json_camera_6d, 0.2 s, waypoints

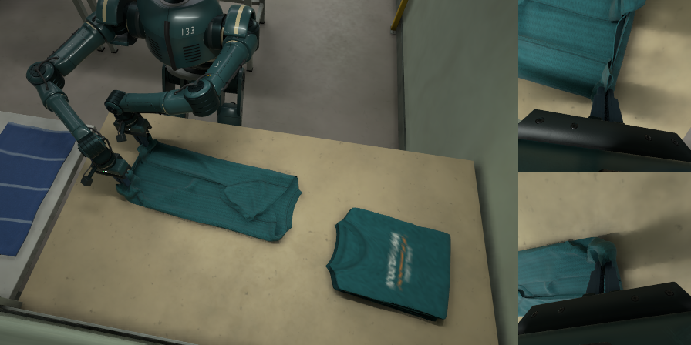R -464 34 1197, 15 54 83, -95 -16 27, 5. L -421 -109 1266, 12 54 83, -95 -18 25, 4. Base. Camera 1934, 1 -48 -88
{"right": {"position": [-0.464, 0.034, 1.197], "rotation": [-0.286, 0.823, -0.490, -0.947, -0.165, 0.275], "gripper": 0.005}, "left": {"position": [-0.421, -0.109, 1.266], "rotation": [-0.284, 0.823, -0.491, -0.951, -0.177, 0.253], "gripper": 0.004}, "base": [0.000, 0.000, 0.000]}

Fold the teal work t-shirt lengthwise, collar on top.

{"right": {"position": [-0.445, 0.032, 1.181], "rotation": [-0.285, 0.813, -0.508, -0.950, -0.168, 0.264], "gripper": 0.007}, "left": {"position": [-0.399, -0.112, 1.249], "rotation": [-0.282, 0.818, -0.501, -0.954, -0.187, 0.232], "gripper": 0.000}, "base": [0.000, 0.000, 0.000]}
